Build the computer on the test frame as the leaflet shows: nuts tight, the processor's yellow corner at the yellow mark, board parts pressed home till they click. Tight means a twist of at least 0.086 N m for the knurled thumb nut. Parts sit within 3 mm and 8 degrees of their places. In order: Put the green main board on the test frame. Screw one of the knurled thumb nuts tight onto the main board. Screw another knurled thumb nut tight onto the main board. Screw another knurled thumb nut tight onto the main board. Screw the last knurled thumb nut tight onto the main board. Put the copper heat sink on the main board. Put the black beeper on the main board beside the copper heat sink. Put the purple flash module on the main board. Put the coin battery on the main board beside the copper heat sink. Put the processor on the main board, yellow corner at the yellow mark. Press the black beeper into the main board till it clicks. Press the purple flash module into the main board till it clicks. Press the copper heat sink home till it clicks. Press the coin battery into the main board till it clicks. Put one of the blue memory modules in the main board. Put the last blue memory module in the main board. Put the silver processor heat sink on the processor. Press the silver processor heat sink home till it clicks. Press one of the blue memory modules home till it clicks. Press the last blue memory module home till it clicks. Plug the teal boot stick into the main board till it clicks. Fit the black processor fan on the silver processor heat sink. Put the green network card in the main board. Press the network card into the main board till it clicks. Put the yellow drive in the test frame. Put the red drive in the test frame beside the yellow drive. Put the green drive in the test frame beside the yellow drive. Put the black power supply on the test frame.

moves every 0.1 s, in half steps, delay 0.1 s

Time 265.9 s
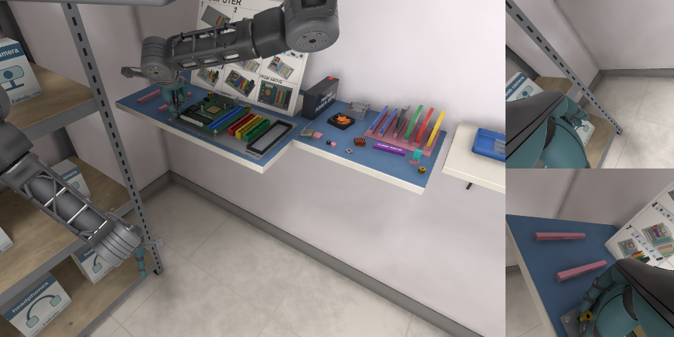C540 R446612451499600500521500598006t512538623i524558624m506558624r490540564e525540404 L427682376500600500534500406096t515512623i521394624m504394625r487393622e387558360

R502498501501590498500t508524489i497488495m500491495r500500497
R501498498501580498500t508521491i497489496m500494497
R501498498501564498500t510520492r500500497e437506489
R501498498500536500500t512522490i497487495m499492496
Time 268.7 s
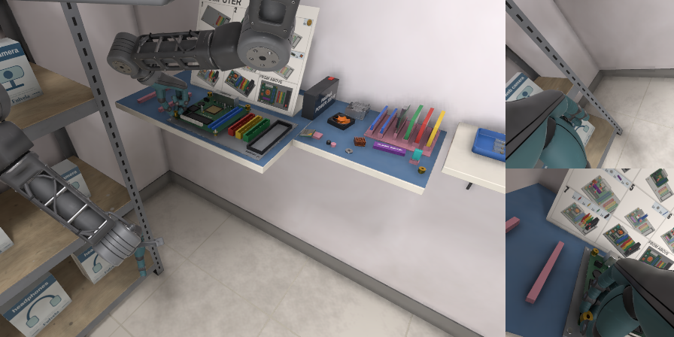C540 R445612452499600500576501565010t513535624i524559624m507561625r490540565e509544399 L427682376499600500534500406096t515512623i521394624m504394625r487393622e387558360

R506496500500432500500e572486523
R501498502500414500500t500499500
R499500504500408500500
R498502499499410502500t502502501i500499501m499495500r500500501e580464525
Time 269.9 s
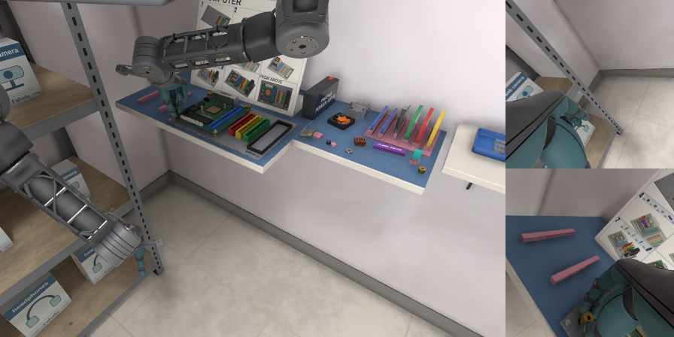C540 R445612452499600500536500593007t511536623i523556624m507561626r490540563e520542402 L427682376500600500534500406096t515512623i521394624m504394625r487393622e387558360

R507502496499580498500t507529486m498480489r500500497
R503500497501566498500t506525489m498485492r500500497
R503500497501540498500t507526488i498489496m499485492r500500497
Rt508527487i498488495
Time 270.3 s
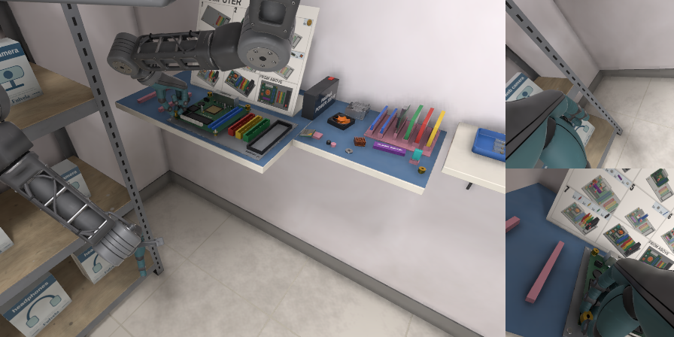C540 R445612452499600500578500562005t511538623i524558624m505558624r490540560e507544399 L427682376499600500534500406096t515512623i521394624m504394625r487393622e387558360

Rt509528487i497487495m499482491r500501498
Rr500501498
Rt507522491i497491497m497486493
Rt502508498i499497499m499495498r500499500
Rt500499500i500501500m500501500r500499501
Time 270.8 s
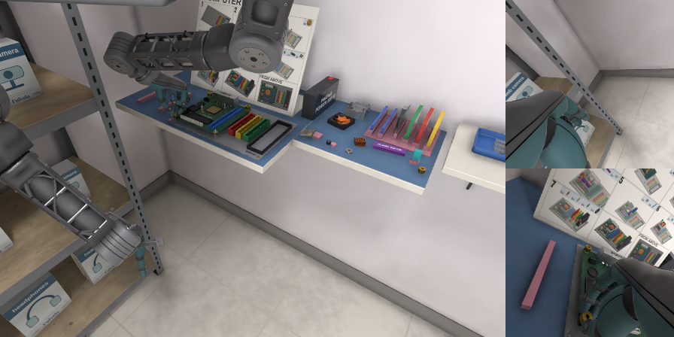C540 R446612452500600500580500560006t511537623i524557624m508559625r490541557e506544399 L427682376500600500534500406096t515512623i521394624m504394625r487393622e387558360

R505502497t500497500i501503500m501503500
Ri500503500r500500501
hold
hold
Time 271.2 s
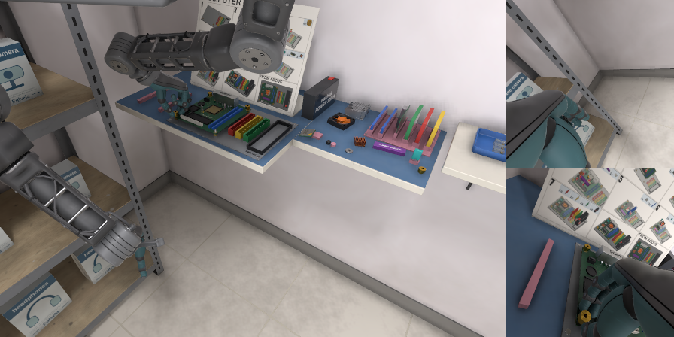C540 R446612451500600500580500560012t511535623i525561625m509562625r490540558e507544399 L427682376500600500534500406096t515512623i521394624m504394625r487393622e387558360

hold
R500498500
R500488500
R500478500
R498470501e511486520
R499468502t501498500m499501500r500500502e513480528
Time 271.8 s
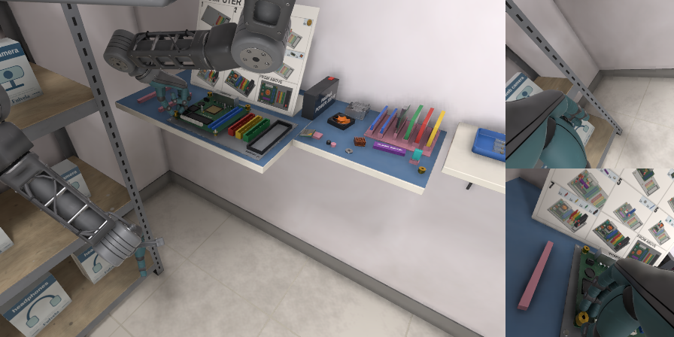C540 R446609451500600500580500560012t511535623i525561625m509562625r490540558e508544400 L427682376500600500534500406096t515512623i521394624m504394625r487393622e387558360

R499478502t502497501i499501500r500500505e509486521
Rt503497501i499501501m498501500r500500505e502496507
Ri499502501r500500505
hold
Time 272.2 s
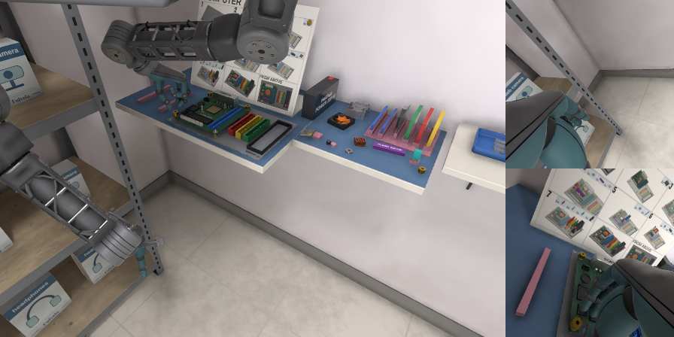C540 R446606451500600500580500560016t514532624i524562625m507562625r490540563e509542403 L427682376500600500534500406096t515512623i521394624m504394625r487393622e386559360

Rr500500502
Re495514480
Re490528460
Re485532448
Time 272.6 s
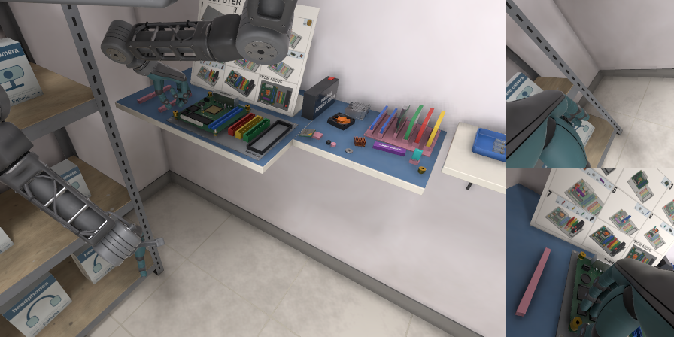C540 R446606451500600500580500560016t514531624i523563625m506563625r490540566e508544399 L427682376500600500534500406096t515512623i521394624m504394625r487393622e387559360

Re481530447
Re479528447
Re478524451
hold
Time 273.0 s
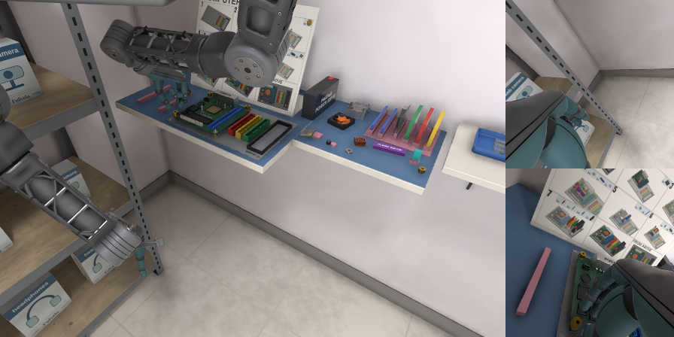C540 R446606451500600500580500560016t514531624i523563625m506563625r490540566e504550388 L427682376500600500534500406096t515512623i521394624m504394625r487393622e387559360

R500500500
hold
hold
hold
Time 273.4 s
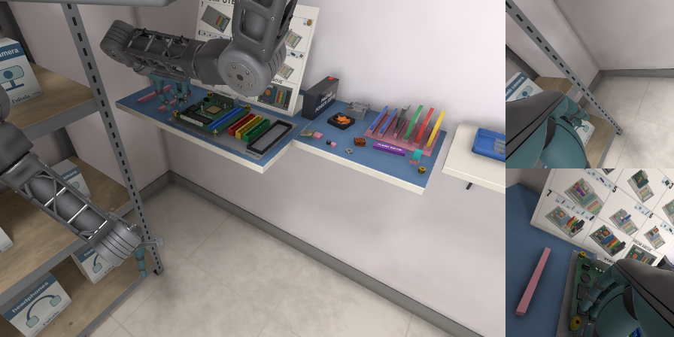C540 R446606451500600500580500560016t514531624i523563625m506563625r490540566e503551387 L427682376500600500534500406096t515512623i521394624m504394625r487393622e387558360

R511492497500494500500t501497500i500503500m500503500
R527484491500486500500e552502507
R552482483500472500500e592502504
R573484476500458500500e622502491
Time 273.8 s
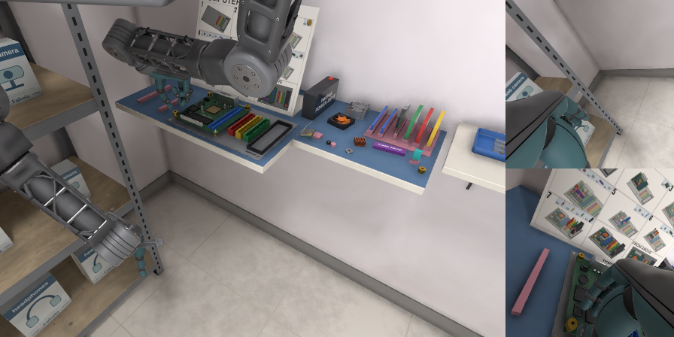C540 R450604450500600500575500566021t515529624i523565625m506565625r490540566e513551388 L427682376500600500534500406096t515512623i521394624m504394625r487393622e387558360

R592492464500448500500t500499500e645500466
R603498461500440500500
R608500458498438499500
R610500461498436499500
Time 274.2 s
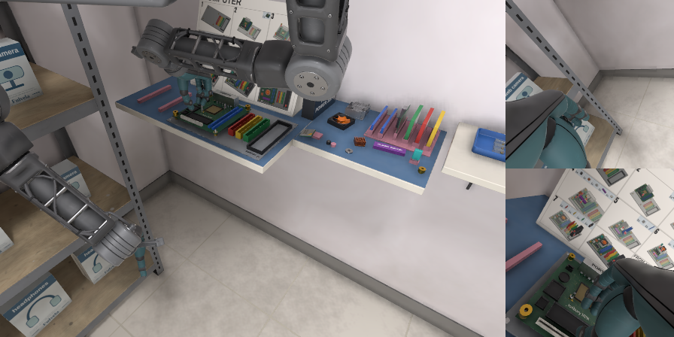C540 R469602443500600500545500590023t515528624i524566626m506566625r490540566e545548380 L427682376500600500534500406096t515512623i521394624m504394625r487393622e387558360

R610500461500438500500
R612500459500438500500e646400449
R610500459499438502500e631386450
R612500461499438502500e611378447
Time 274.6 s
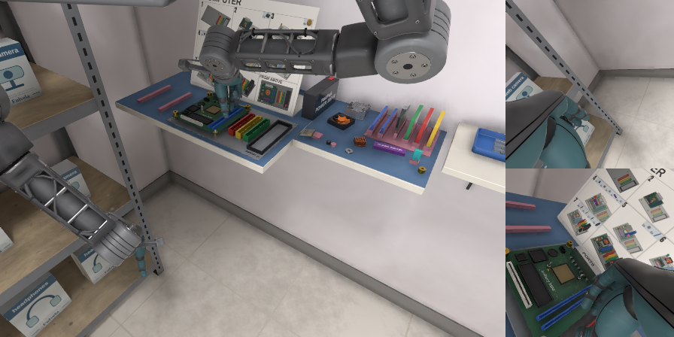C540 R492602434500600500501500600023t515528624i524566626m506566625r490540566e575529369 L427682376500600500534500406096t515512623i521394624m504394625r487393622e387558360

R610502461500436500500
R610502461498438499500
R603502461498442501500
R596500465499446502500
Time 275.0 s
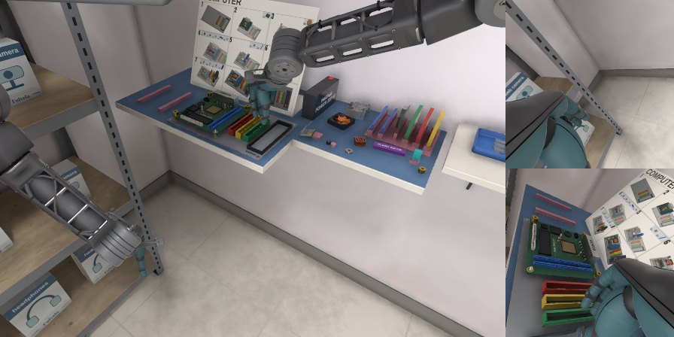C540 R514602425501600500457501590023t515528624i524566626m506566625r490540566e591505358 L427682376500600500534500406096t515512623i521394624m504394625r487393622e387558360

R576500472499456502500
R550500484500470500500
R532500490500480500500
R528500489500482500500
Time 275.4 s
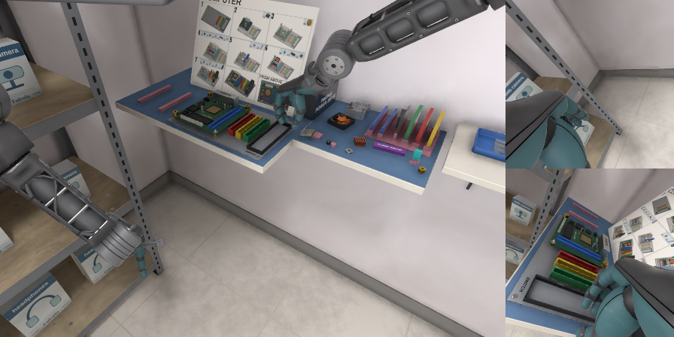C540 R528602420500600500434500575023t515528624i523566626m506566625r490540566e594494355 L427682376500600500534500406096t515512623i521394624m504394625r487393622e387558360

R530500489500482500500
R530500489500482500500
R528502489500484500500
R530502489500484500500
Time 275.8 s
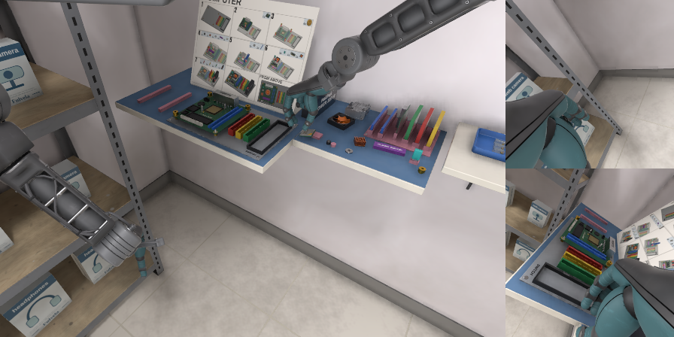C540 R534602418500600500425500566023t515528624i523566626m506566625r490540566e595490355 L427682376500600500534500406096t515512623i521394624m504394625r487393622e387558360

R534500488498480499500
R538500487498478499500
R539500485500476500500
R538500483500476500500
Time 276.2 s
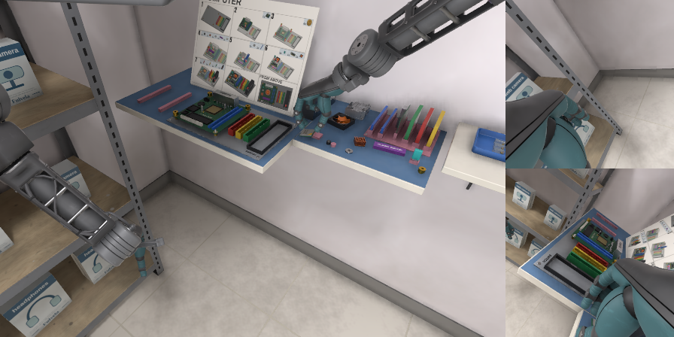C540 R541602415500600499417500555023t515528624i523566626m506566625r490540566e595488352 L427682376500600500534500406096t515512623i521394624m504394625r487393622e387558360

R539500485500476500500
R557500480500466500500
R585500469500452500500
R603500461500440500500
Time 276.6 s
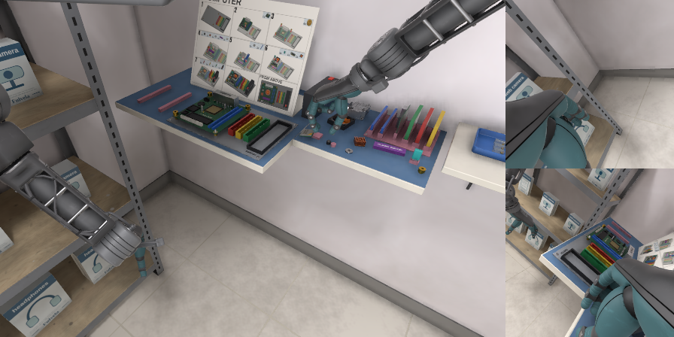C540 R552602411500600500407500536023t515528624i524566626m506566625r490540566e595487350 L427682376500600500534500406096t515512623i521394624m504394625r487393622e387558360

R608500458500436500500
R608500460500436500500
R610500459500436500500
R610502459498436499500
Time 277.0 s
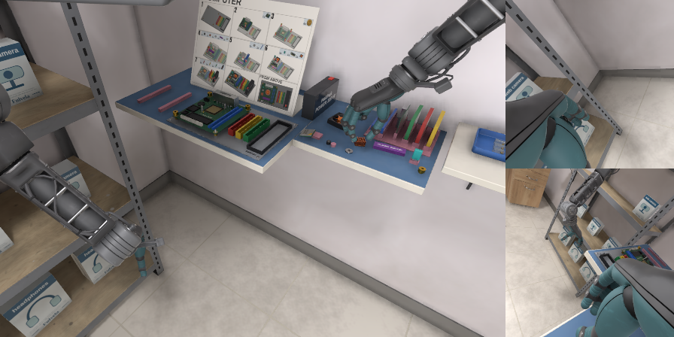C540 R574602403499600501400499492023t515528624i524566626m506566625r490540566e595487351 L427682376500600500534500406096t515512623i521394624m504394625r487393622e387558360

R610502461499436498500
R601506462499440498500
R592512464499446498500
R571522473499458498500
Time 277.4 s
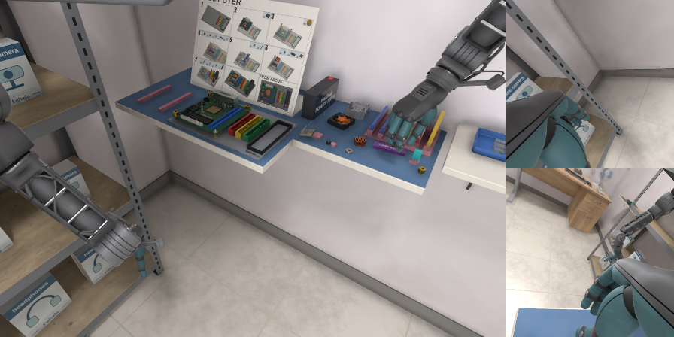C540 R596602394499600500413499451023t515528624i524566626m506566625r490540566e594490355 L427682376500600500534500406096t515512623i521394624m504394625r487393622e387558360

R548532484501472498500
R525534492501484498500
R509526496
R502514499
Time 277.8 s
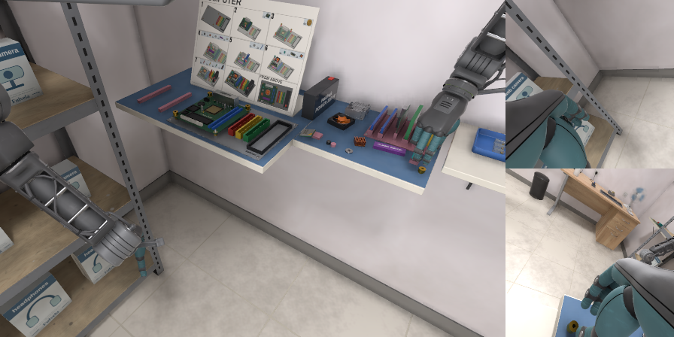C540 R605608391499600500423500436023t515528624i524566626m506566625r490540566e593494360 L427682376500600500534500406096t515512623i521394624m504394625r487393622e387558360

R500506500
R500502500
hold
hold
R500508500
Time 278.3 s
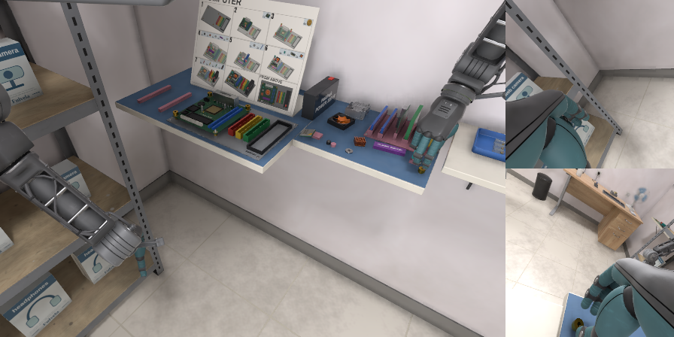C540 R605610391500600500423500436023t515528624i524566626m506566625r490540566e593495360 L427682376500600500534500406096t515512623i521394624m504394625r487393622e387558360

R499522502500498500500
R498530501
R498532501
R500522500
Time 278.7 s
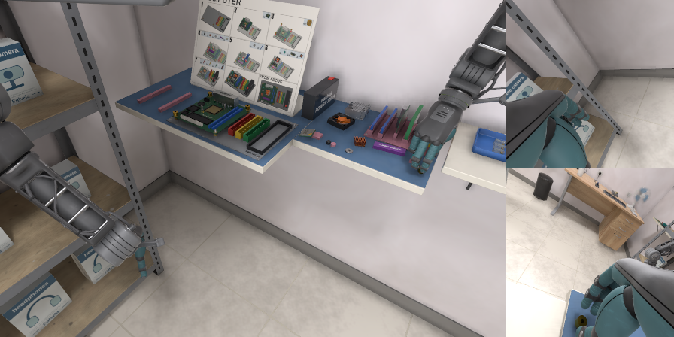C540 R605614391500600500424500435023t515528624i523566626m506566625r490540566e592499363 L427682376500600500534500406096t515512623i521394624m504394625r487393622e387558360

hold
R500502500
Ri500498500m500499500
Rt500504500i500495500m500495500
Ri500495500
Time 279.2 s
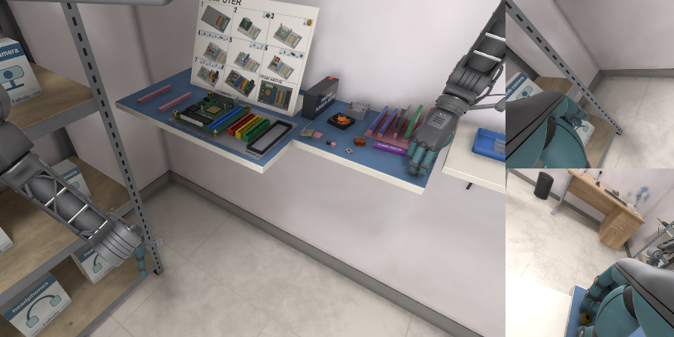C540 R605616391500600500424500435022t515528624i524565626m506565625r490540566e592500364 L427682376500600500534500406096t515512623i521394624m504394625r487393622e387558360

Rt500504500i500494500m500495500
Rt500503500i500495500m500495500
Rt500503500i500496500m500496500
Rt500504500
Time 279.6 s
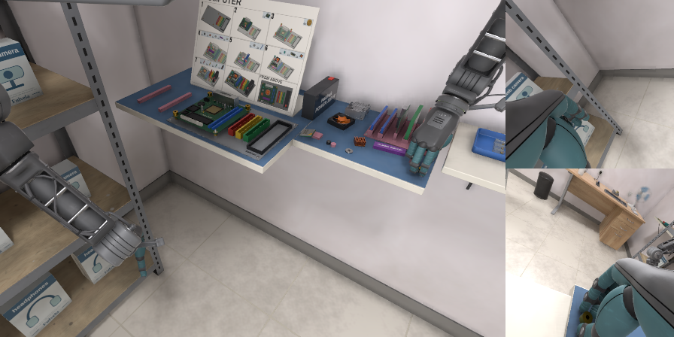C540 R605616391500600500424500435012t515532624i524558626m506559625r490540566e592500364 L427682376500600500534500406096t515512623i521394624m504394625r487393622e387558360

Rt500504499i500497499m500499499
Rt501510497i499494498m500496498r500501498
Rt502516494i498491496m499493496r500500497
hold
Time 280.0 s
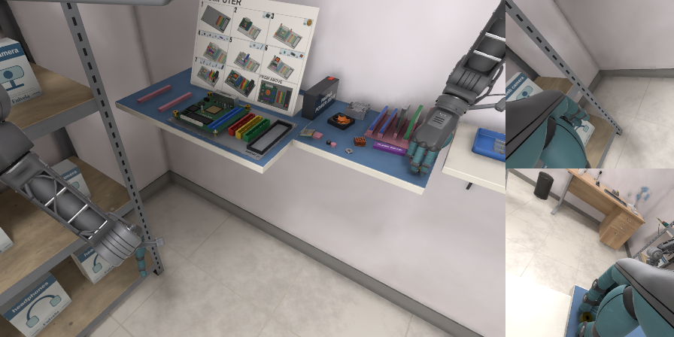C540 R605616391500600500424500435008t515534624i524557626m507557625r490541565e592500364 L427682376500600500534500406096t515512623i521394624m504394625r487393622e387558360

Rt502515495i498490497m499492497r500500497
Rr500500497
R500492500
R500482500r500500497
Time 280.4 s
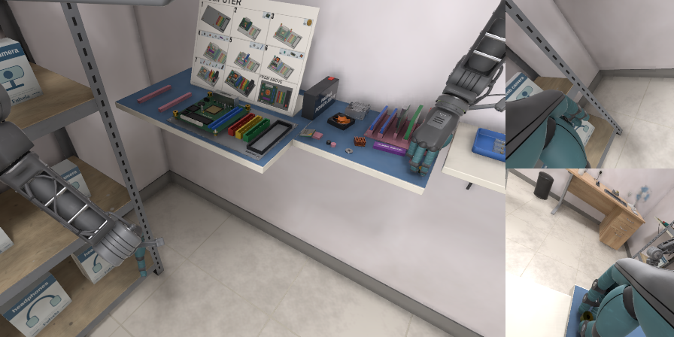C540 R605616391500600500424500435006t514535623i524556626m506556625r490540561e592499363 L427682376500600500534500406096t515512623i521394624m504394625r487393622e387558360

R502472501
R500468500
R499474502t503515495i498491496r500501498
hold
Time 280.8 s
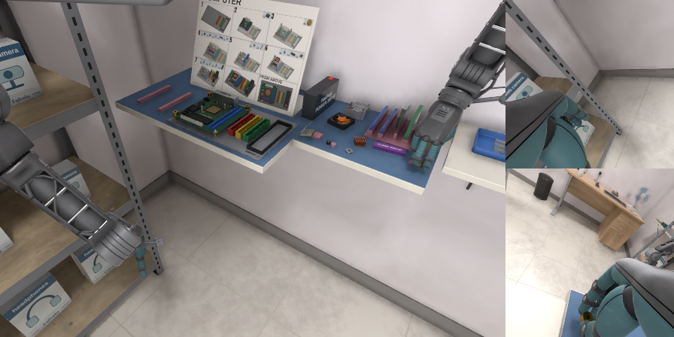C540 R605610391500600500424500435006t514535624i524556626m506556625r490540558e593495360 L427682376500600500534500406096t515512623i521394624m504394625r487393622e387558360

hold
Rt504515495m500494497r500501499
R501500498
R501494498
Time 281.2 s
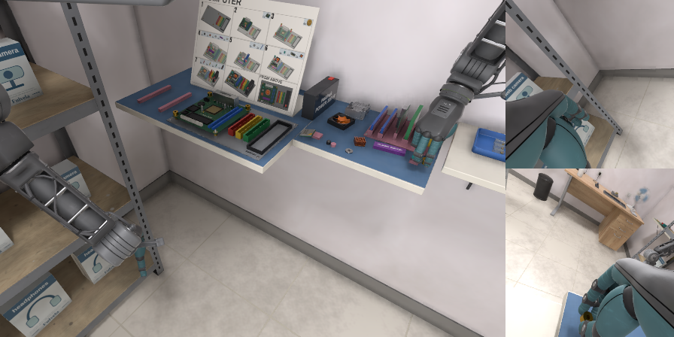C540 R605610392500600500424500435006t515535624i524556625m506556625r490542557e593495360 L427682376500600500534500406096t515512623i521394624m504394625r487393622e387558360

R500486500
R493468502t503513496m500495498r500501499
R482450506500498500500t502510497i498493497m500497498
R462434513500496500500
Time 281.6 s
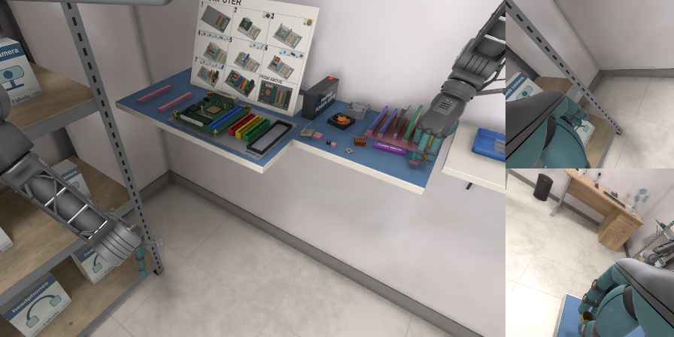C540 R604605392500600500424500435006t515535624i524556625m506556625r490543556e594491356 L427682376500600500534500406096t515512623i521394624m504394625r487393622e387558360

R437422521500492500500
R412422527499490502500m500496499
R399430531499488502500t503512496i498492497
R392446534498488499500t503514496i498491497m500495498
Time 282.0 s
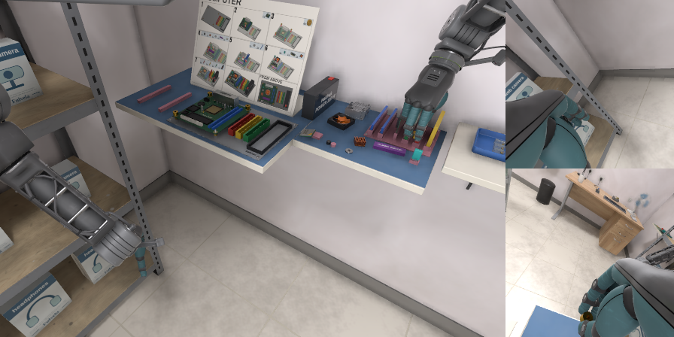C540 R589590396500600500428500431007t515535624i524556625m506556625r490543555e595484349 L427682376500600500534500406096t515512623i521394624m504394625r487393622e387558360

R390464533498488499500t503515495i498490497m500494497
R388482533499488502500t503513496i498491497m500495498
R388494533499486502500t503511497m500496498e498518545
R388500533499486502500e496520555
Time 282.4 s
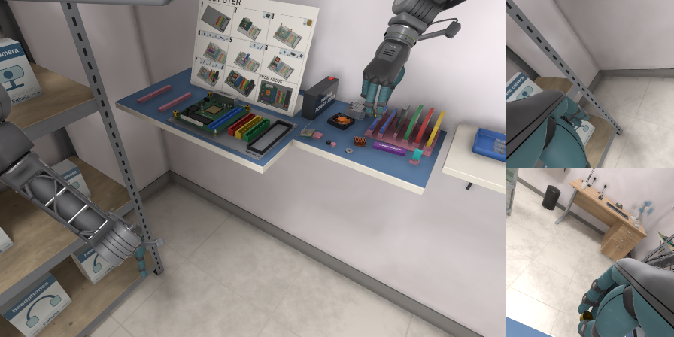C540 R566583403500600500435500424006t515535624i525556626m506556625r490543555e595486355 L427682376500600500534500406096t515512623i521394624m504394625r487393622e387558360

R389500535501488502500e491522564
R388500533499488502500t503511496i498492497e488524569
R388500533500488500500
R388500534500488500500
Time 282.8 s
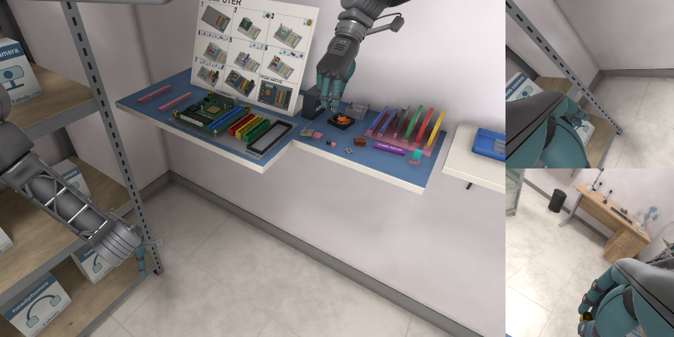C540 R543583410500600499442500418006t515534624i524556626m506556625r490543555e593492369 L427682376500600500534500406096t515512623i521394624m504394625r487393622e387558360

R388500533499488502500
R390504533501486502500e461534587
R390512533502486501500e451532593
R390528533500488500500
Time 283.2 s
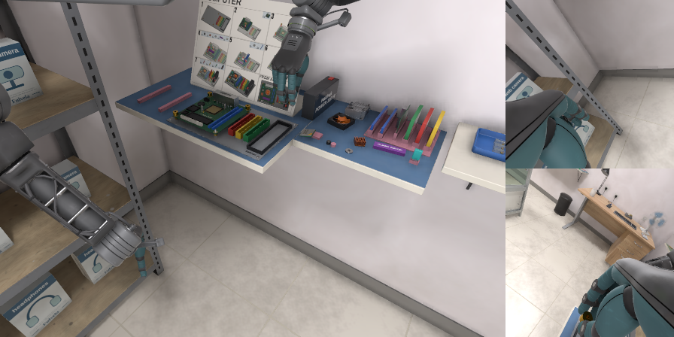C540 R520583417500600500450500413006t515534624i524556626m506556625r490543555e585499387 L427682376500600500534500406096t515512623i521394624m504394625r487393622e387558360

R388546533499488502500
R389562531499488502500
R389572531502488501500t502512496e403556578
R395574530502488501500t503514495i497490496m500496498
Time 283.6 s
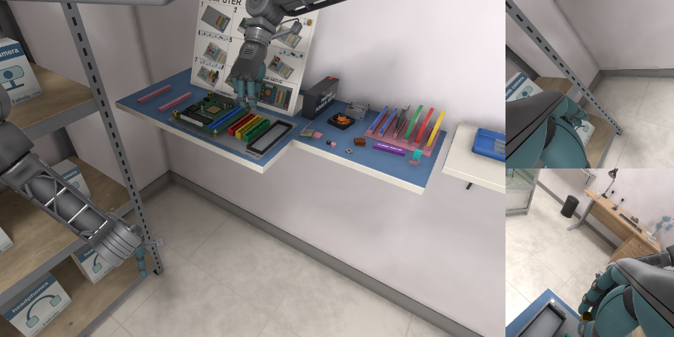C540 R497594424500600499458499409006t515534624i524556626m506556625r490543555e567510405 L427682376500600500534500406096t515512623i521394624m504394625r487393622e387558360

R406566527502488501500t503516495m500495498
R428550520500492500500
R455532513502494501500
R480516507
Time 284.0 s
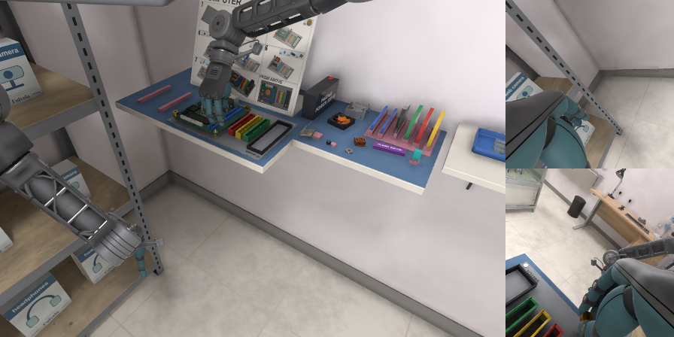C540 R479606429500600499465499406006t515535624i524556626m506556625r490543555e550519413 L427682376500600500534500406096t515512623i521394624m504394625r487393622e387558360

R493506502t502510497i498492497m500497499
hold
hold
R500500500
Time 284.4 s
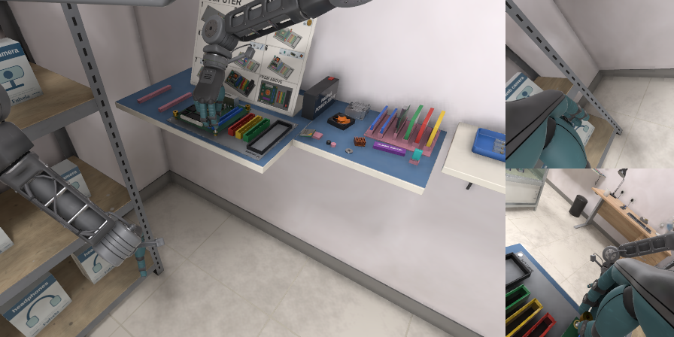C540 R477608430500600500466500406007t515535624i524556626m507556625r490543555e549519413 L427682376500600500534500406096t515512623i521394624m504394625r487393622e387558360

R500506500
R501512498498500499500
R501516498
R500516500
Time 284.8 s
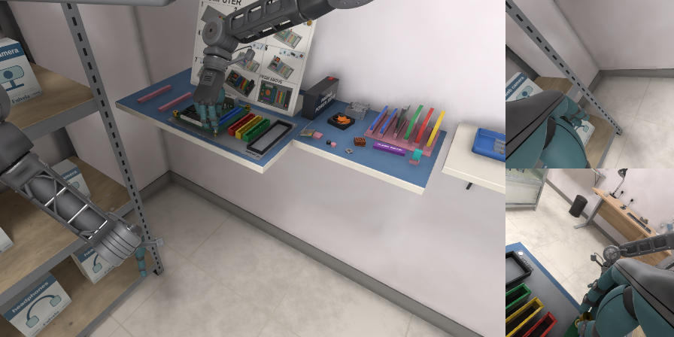C540 R478610429500600499466499406007t515535624i524556626m507556625r490543555e548520413 L427682376500600500534500406096t515512623i521394624m504394625r487393622e387558360

R500512500
hold
hold
Rt503512496
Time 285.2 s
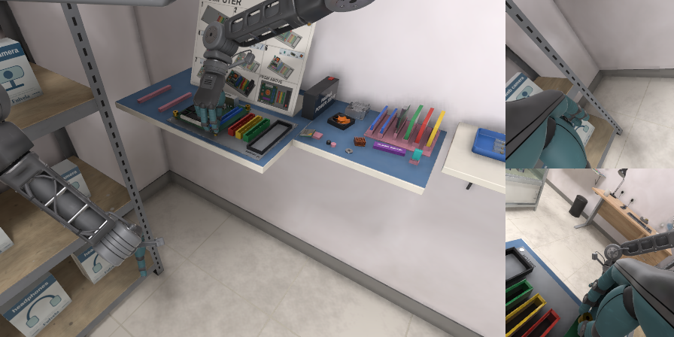C540 R478611430500600499466500406007t515534624i523556625m507556625r490543555e547521413 L427682376500600500534500406096t515512623i521394624m504394625r487393622e387558360

R501498498500504500500
R500500500500522500500t503513496m500496498e519496492
R500502500500544500500t503515495i498491497m499495498
R500502500502564501500t503513496i498492497m499496498
R500502500502578501500t503512496i499493497m500497498
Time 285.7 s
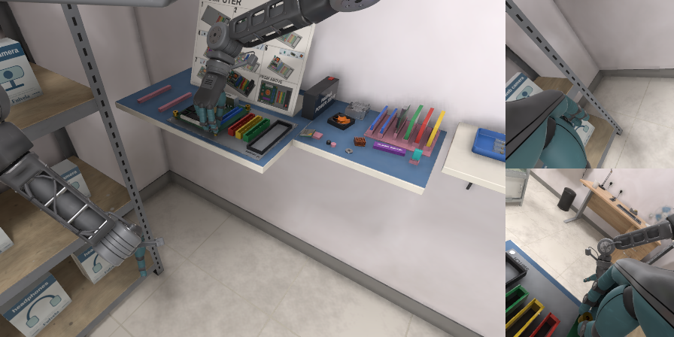C540 R477612430500600499447500415007t515534624i523556626m506556625r490543555e554521409 L427682376500600500534500406096t515512623i521394624m504394625r487393622e387559360

R500500500500582500500m500498499e560496454
R502500501500580500500t503513496i499492497m500497499
R502500501499572502500t503515495i498491497m500495498
R500500500499558502500t503516494i497490496m500494497
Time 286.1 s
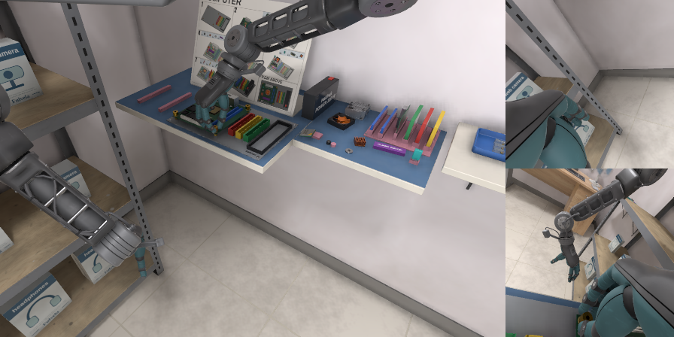C540 R478612430500600500409500458007t515535624i524556625m506556625r490543555e565521400 L427682376500600500534500406096t515512623i521394624m504394625r487393622e387558360

R500498500500534500500
R500494500t503514496m499495498
R500492500t504515495
Rm500494497
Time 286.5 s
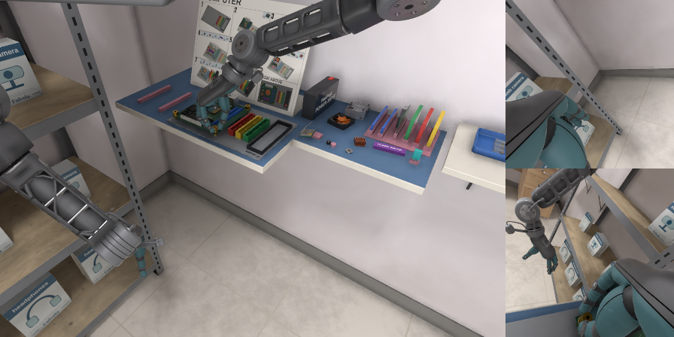C540 R478611429500600500402500478007t515535624i523556625m506556625r490543555e567520397 L427682376500600500534500406096t515512623i521394624m504394625r487393622e387558360

R499492502t504516494
hold
hold
hold
R499498502500496500500t501508497i499495498m499497498
